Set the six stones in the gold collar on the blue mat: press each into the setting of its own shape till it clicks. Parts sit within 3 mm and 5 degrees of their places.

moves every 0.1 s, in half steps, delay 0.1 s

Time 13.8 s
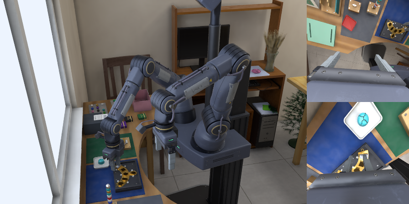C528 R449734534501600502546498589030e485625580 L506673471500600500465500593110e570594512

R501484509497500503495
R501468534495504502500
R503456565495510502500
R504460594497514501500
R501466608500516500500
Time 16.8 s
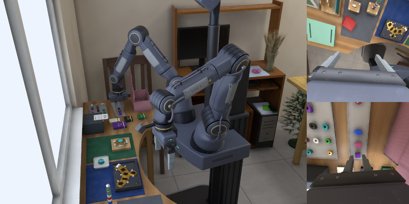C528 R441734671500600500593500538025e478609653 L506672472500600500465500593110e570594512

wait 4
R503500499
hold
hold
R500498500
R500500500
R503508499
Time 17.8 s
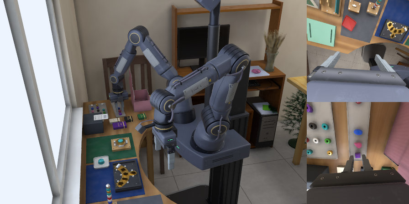C528 R441734671500600500592500538025e478609653 L506673472500600500465500593110e570594512

R503518499
R502520501
R502516501
R502510501500500500500
hold
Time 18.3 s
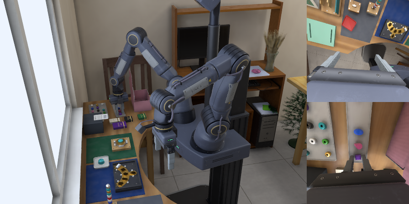C528 R441738671500600500592500538025e475611653 L506672472500600500465500593110e570594512

hold
hold
R502500501500500500475
hold
hold
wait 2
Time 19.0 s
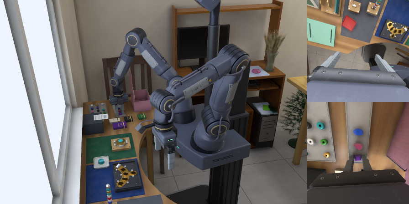C528 R441739671500600500592500538023e475612653 L506672472500600500465500593110e570594512

hold
hold
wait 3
R502478501
R502460494
R504452470
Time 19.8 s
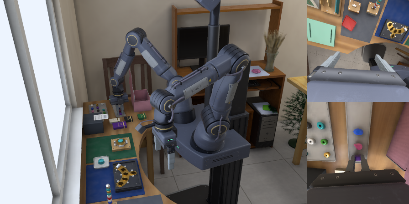C528 R441736671500600500592500538017e478609653 L506673472500600500465500593110e570594512

R510458440500498500500
R513460413500494500500
R515462395500494500500
R515468387500494500500
R515472387500492500500
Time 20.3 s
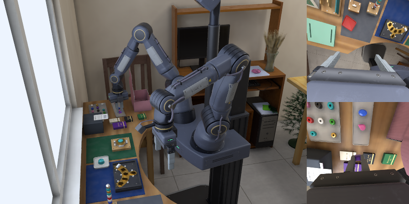C528 R443726651500600500591500541017e487601642 L506673471500600500465500593110e570594512

R515476387500492500500
R515480387498494499500
R515486382498492499500e510494457
R515488387498492499500
R515492387500494500500
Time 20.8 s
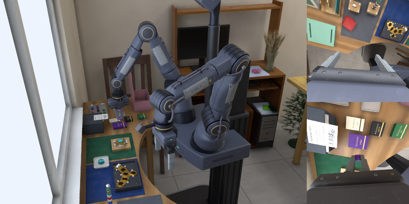C528 R447721622500600501588500547017e491598631 L506673471500600500465500593110e570594512

R514492384500494500500
R515496382500494500500
R515498387498494499500
R515500387498494499500
R515502387
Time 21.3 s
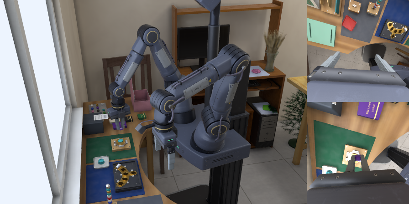C528 R451720592500600501586499552017e493600614 L506673471500600500465500593110e570594512

R513506386497496501500
R513508386499494502500
R513512386500494500500
R515514387498494499500
R514520391
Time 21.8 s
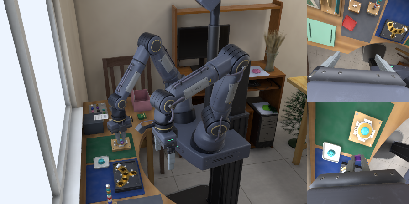C528 R454722562500600501583499556017e494607595 L506673471500600500465500593110e570594512

R515522393497496501500
R515526401500496500500
R511526417500494500500
R507524441
R506520458497496501500
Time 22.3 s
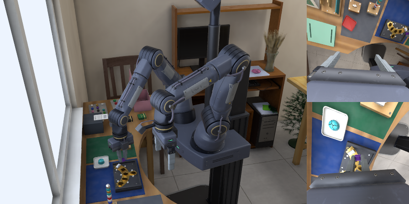C528 R458729537500600501581499559017e495618579 L506673471500600500465500593110e570594512

R503510480
hold
hold
hold
hold
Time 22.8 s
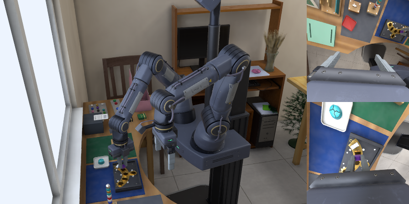C528 R458731533500600500580500560017e495620578 L506673471500600500465500593110e570594512

hold
R500498506
hold
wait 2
R501510503
R501520503
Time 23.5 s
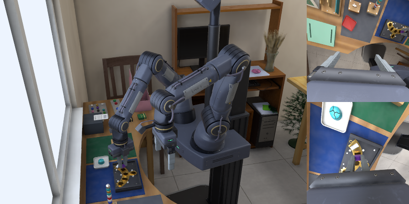C528 R458731533500600500580500560017e495620578 L506673471500600500465500593110e570594512

R501524503
R501518503500500500510
R501510503500500500508
hold
hold
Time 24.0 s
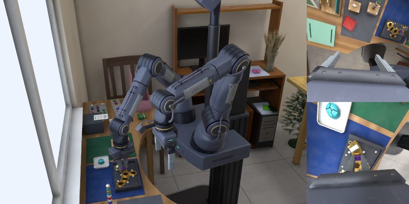C528 R458735533500600500580500560025e494622576 L506673471500600500465500593110e570594512

hold
hold
R502494501
R502480501
R498468499
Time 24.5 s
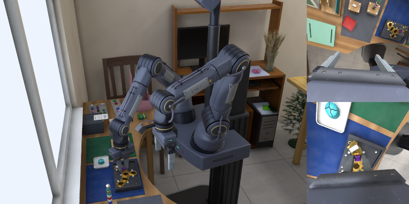C528 R458734533500600500580500560025e494621577 L506673471500600500465500593110e570594512

R487476494
R477494486
R480512489
R493518496
R502526501
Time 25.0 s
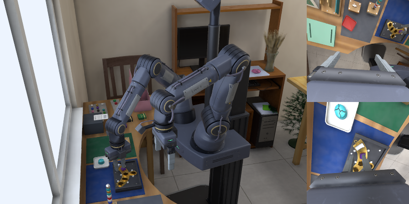C528 R455733531500600501580500560025e493623576 L506673471500600500465500593110e570594512

R502532501
R501534503
hold
hold
hold
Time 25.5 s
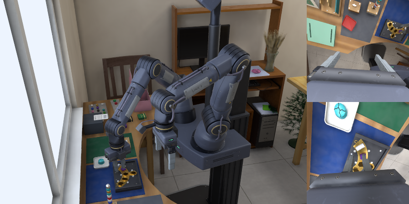C528 R455734531501600501580499560025e492624575 L506673471500600500465500593110e570594512

R503508503
R502484507497502501500
R499468534497512503500
R498460567497524503500
R497464594499534502500
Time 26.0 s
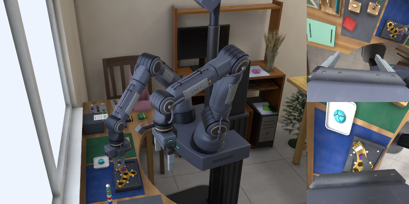C528 R454729537500600500585500553025e494618580 L506673471500600500464500593110e570595512

R495468606500538500500
R494474610500540500500
R492478616500542500500
R492482616500542500500
R494486612500538500500
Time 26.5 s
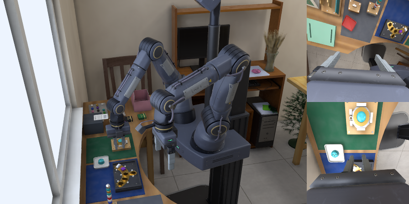C528 R452723565500600500598500520025e496606595 L506673471500600500465500593110e570594512

R492488616502540501500
R492490616502540501500e495476558
R490492617500542500500e493480559
R490494615500540500500
R490496617500540500500
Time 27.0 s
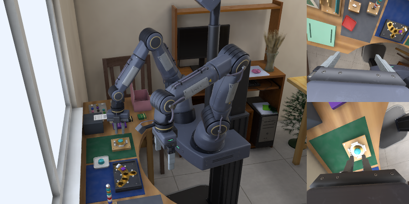C528 R449720594500600500599500484025e495600610 L506673471500600500465500593110e570594512

R490496615501538498500
R490498615502540501500
R490500617502540501500
R490502615502538501500
R489504613500538500500
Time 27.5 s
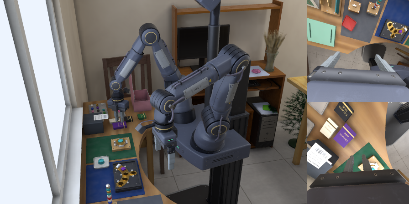C528 R446720623500600500587500451025e493598622 L506673471500600500465500593110e570594512

R488508614500538500500
R488510614500538500500
R487510612502538501500
R487512614502540501500
R485516613500538500500
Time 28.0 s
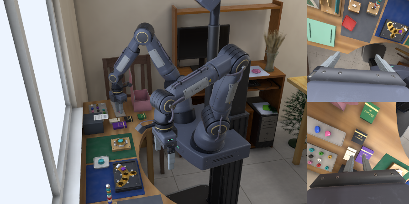C528 R443723652500600500565500424025e485602632 L506673471500600500465500593110e570594512

R485520613500538500500
R485524611500536500500
R485528607502534501500
R484530598502530501500
R485530581500526500500
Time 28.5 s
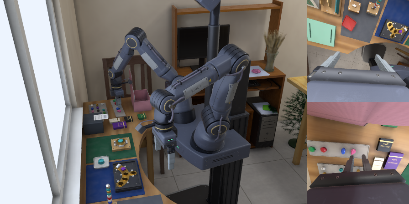C528 R438730680501600500539500408025e473611643 L506672472500600500465500593110e570594512

R488526559499518502500
R491520539501512503500
R495510521
R500502506
R503498499500500500500
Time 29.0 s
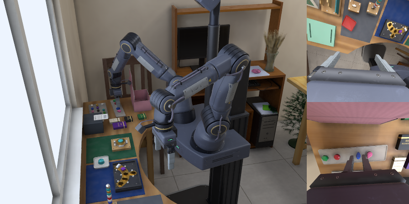C528 R436734689500600500530500405025e468617648 L506672472500600500465500593110e570594512

R503498499
hold
hold
hold
R503498499
R503498497
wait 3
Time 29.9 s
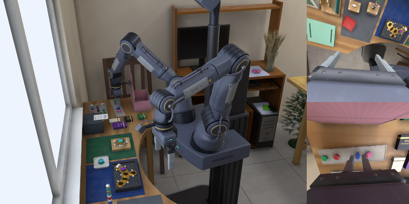C528 R436734689500600500530500404025e468617648 L506672472500600500465500593110e570594512

R500510500
R500520500
R500522500
R500516500
R502508501
R502504501
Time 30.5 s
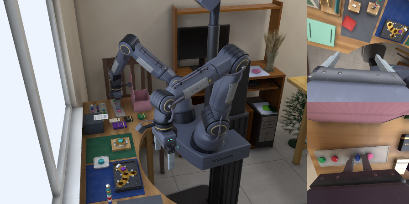C528 R436738689500600500530500404025e465620648 L506672472500600500465500593110e570594512

hold
hold
R500498500500500500475
hold
hold
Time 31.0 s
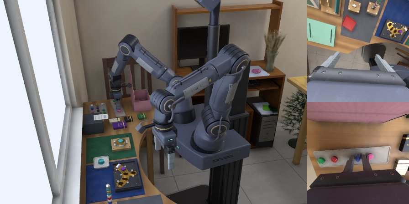C528 R436739689500600500530500404025e465620649 L506672472500600500465500593110e570594512

hold
hold
hold
hold
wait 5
R503480499
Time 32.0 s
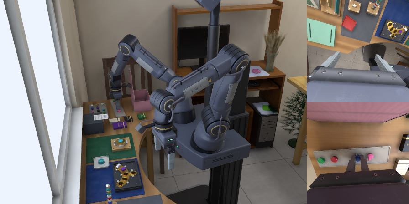C528 R436739689500600500530500404014e465620649 L506672472500600500465500593110e570594512

R504460495500498500500
R506454477500490500500
R510460453500480500500
R510462434500470500500
R512462422500466500500
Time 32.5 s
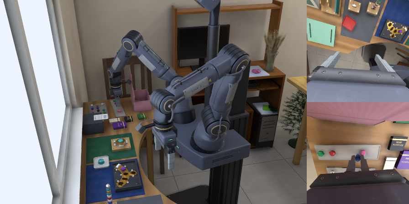C528 R437729680500600500542500409014e473611643 L506673472500600500465500593110e570594512

R514466416500464500500
R514470414500464500500
R514474414500462500500e543468479
R515476412498462499500
R513478413498462499500
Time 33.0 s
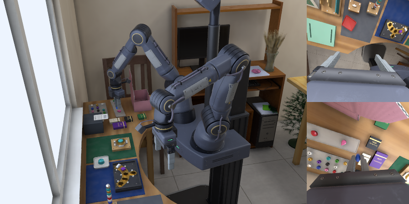C528 R440722658500600500569501428014e484602636 L506672471500600500465500593110e570594512

R514480410500462500500
R513484412500462500500
R514484410500460500500
R514486410498460499500
R516488410498460499500
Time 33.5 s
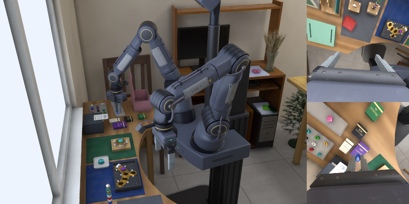C528 R444717635500600500590500456014e492598630 L506673471500600500465500593110e570594512

R515490412500460500500
R514492410500458500500
R514494410500458500500
R514494410500460500500
R513494412498460499500
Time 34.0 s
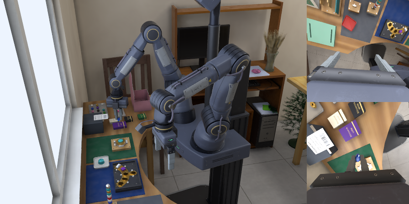C528 R447716612499600501600501491014e496597622 L506673471500600500465500593110e570594512

R514496410498458499500
R513498412498460499500
R516500410500460500500
R514500410500460500500
R513502412500460500500
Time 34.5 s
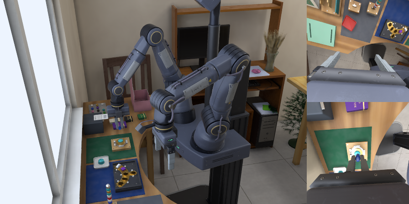C528 R451715588500600501596500528014e497598612 L506673471500600500465500593110e570594512

R514504410498458499500
R514506410498458499500
R513506412498458499500
R514508410500458500500
R515510412500460500500
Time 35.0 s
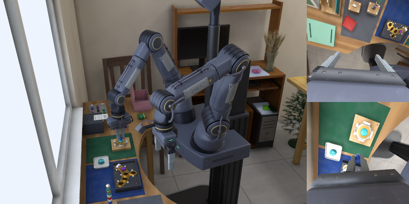C528 R454717564500600501579500561014e495603601 L506673471500600500465500593110e570594512

R514512414500460500500
R513512413497460501500
R513514413498460499500
R513518413498460499500
R513522413500458500500
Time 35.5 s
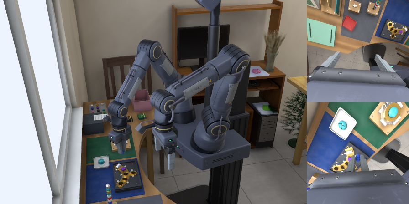C528 R457721541500600501553499585014e493611589 L506673471500600500465500593110e570594512

R513526413499458502500
R514528416498460499500
R513528426498464499500
R510528440498470499500
R509524455499476502500
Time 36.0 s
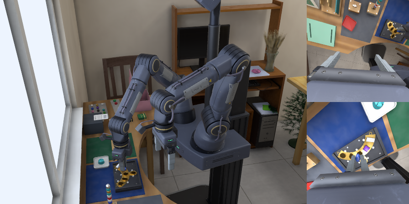C528 R460728521500600501521499598014e491624577 L506673471500600500465500593110e570594512

R506518470499484502500
R503508486
R501502496498498499500
hold
hold
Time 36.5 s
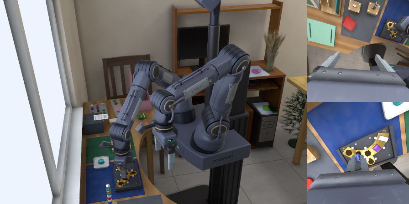C528 R461731516500600500514500599014e491627574 L506673471500600500465500593110e570594512

hold
hold
R501498504
R500498506
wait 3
R502508501
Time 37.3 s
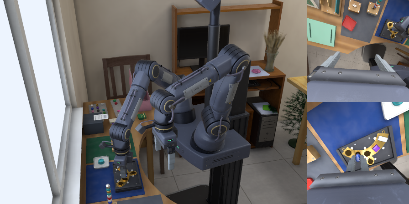C528 R461731517500600500514500599014e490627574 L506673471500600500465500593110e570594512

R501518503
R499522502
R499518502500500500510
R501508503500500500508
hold
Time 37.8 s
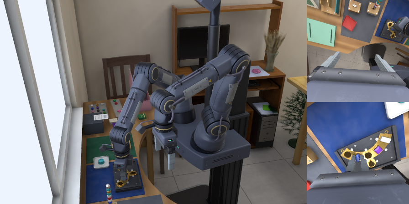C528 R461735517500600500514500599014e490629573 L506673471500600500465500593110e570594512

hold
R501498503
R501482503
R501468498
R498474487
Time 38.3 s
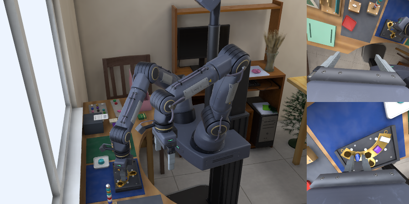C528 R461733517500600500514500599022e490628573 L506673471500600500465500593110e570594512

R498494476
R498510480
R501518492
R500526500
R501532503
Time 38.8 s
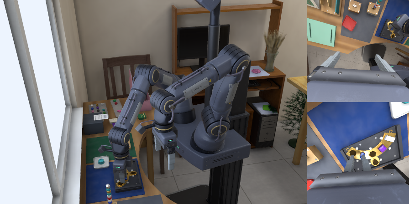C528 R461733513500600500514500599023e490631571 L506672471500600500465500593110e570594512

R501534504
R501534504
hold
hold
R501508503
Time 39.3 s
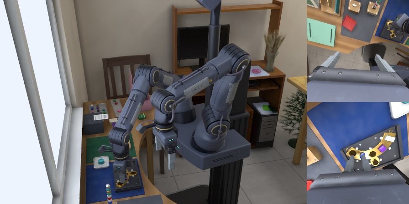C528 R461733513500600501514499599023e490632570 L506673471500600500465500593110e570594512

R499482508498498499505
R497466533496490501500
R493454565496482501500
R489458594497474501500
R485462607500468500500
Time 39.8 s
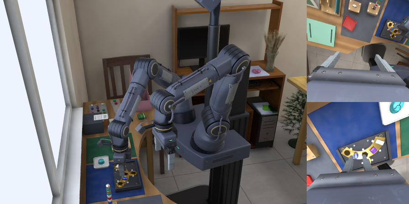C528 R459727524500600500503500600028e489622580 L506672471500600500465500593110e570594512

R485466613500466500500
R484470615500466500500
R484474615500466500500
R484478615503466499500
R484482615503466499500
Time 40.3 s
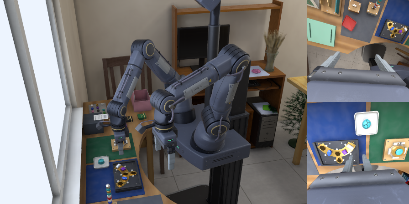C528 R454719553500600500472500596028e485608602 L506673471500600500465500593110e570594512

R484484615500466500500
R484486615500466500500
R486488616502466501500
R484490615502468501500
R484492615500468500500
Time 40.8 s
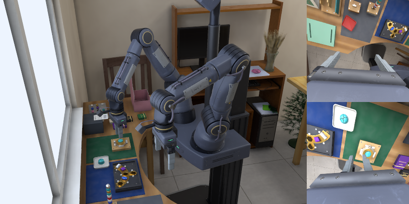C528 R450716582500600500445500584028e485602625 L506673471500600500465500593110e570594512

R483494617500468500500
R486496616500468500500
R485496618502468501500
R484498615503468499500
R484500615503468499500
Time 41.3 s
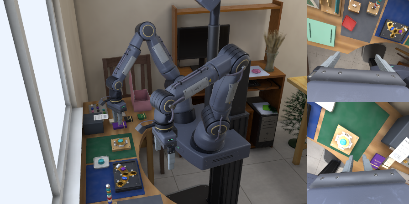C528 R445715611500600500424500565028e489600644 L506672471500600500465500593110e570594512

R483502617500468500500
R486504616500468500500
R485506613500466500500
R483508617502464501500
R485508613502464501500
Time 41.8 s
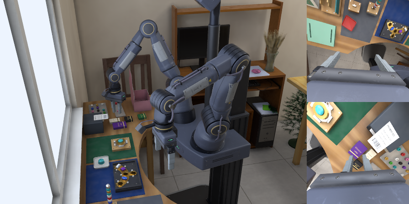C528 R441717641500600500408500540028e492601656 L506673471500600500465500593110e570594512

R485510613500466500500
R484514615500470500500
R485518613500476500500
R486520616502480501500
R485520613501486503500
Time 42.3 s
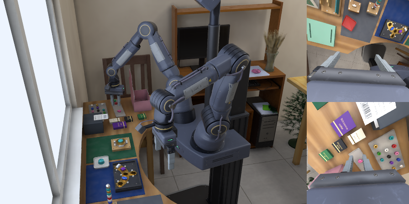C528 R436721670501600500401501517028e490606664 L506673472500600500465500593110e570594512

R485524611501488503500
R486530609500488500500
R485534605500488500500
R487536595500492500500
R489534583501494503500
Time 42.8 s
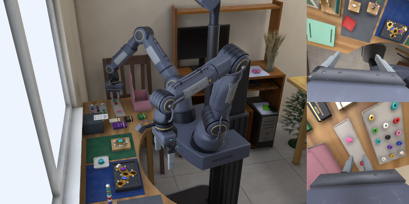C528 R432729698500600500400501507028e483616675 L506672472500600500465500593110e570594512

R493530559502494501500
R497522539502494501500
R500512519
hold
hold
